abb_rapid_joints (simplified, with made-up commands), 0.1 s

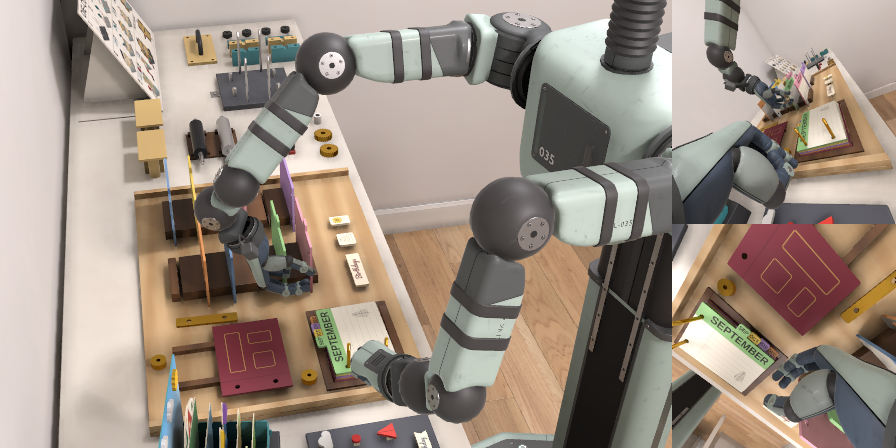R joints 98 17 21 62 44 -65 -18, 424 -241 97, -88 34 -32, 27 -17 -95, 17, tips 12 25 104, 20 54 105, 5 55 105, -8 34 55. L joints 104 -7 -10 92 -65 -1 -56, 424 12 101, -22 -32 -92, -30 92 -25, 0, tips 18 -37 68, 14 -41 105, 5 -36 63, -8 -34 56. Torso joints 814. Base. Camera 905 812 1087, -36 -71 -60, -89 45 1
T_ROB_R: MoveAbsJ [97.5,16.5,21.3,62.3,43.8,-65.4,-18.5], v10, fine, tool0;
T_ROB_R: g_MoveTo 16.9;
T_ROB_R: Set_thumb [12.3,25.0,104.3];
T_ROB_R: Set_index [19.9,54.4,105.3];
T_ROB_R: Set_middle [5.5,54.6,105.1];
T_ROB_R: Set_ring [-8.3,33.9,55.3];
T_ROB_L: MoveAbsJ [103.6,-6.7,-10.0,92.3,-64.9,-0.9,-55.7], v10, fine, tool0;
T_ROB_L: g_MoveTo 0.0;
T_ROB_L: Set_thumb [17.9,-37.1,67.8];
T_ROB_L: Set_index [14.3,-40.6,104.7];
T_ROB_L: Set_middle [5.3,-36.3,62.8];
T_ROB_L: Set_ring [-8.2,-33.9,56.1];
Set_torso [813.6];
Set_base [0.0,0.0,0.0];

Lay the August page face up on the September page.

T_ROB_R: MoveAbsJ [110.7,23.7,26.1,79.9,47.4,-51.2,-15.7], v800, fine, tool0;
T_ROB_R: g_MoveTo 17.5;
T_ROB_R: Set_thumb [12.4,24.3,104.3];
T_ROB_R: Set_index [19.9,55.1,105.4];
T_ROB_R: Set_middle [5.6,55.0,105.0];
T_ROB_R: Set_ring [-8.0,33.9,54.6];
T_ROB_L: MoveAbsJ [103.7,-6.7,-10.0,92.4,-64.8,-0.8,-55.7], v10, fine, tool0;
T_ROB_L: Set_thumb [18.6,-37.0,68.2];
T_ROB_L: Set_index [13.7,-40.3,104.7];
T_ROB_L: Set_middle [5.4,-36.1,63.2];
T_ROB_L: Set_ring [-8.0,-34.1,55.6];
Set_base [0.0,0.1,0.0];
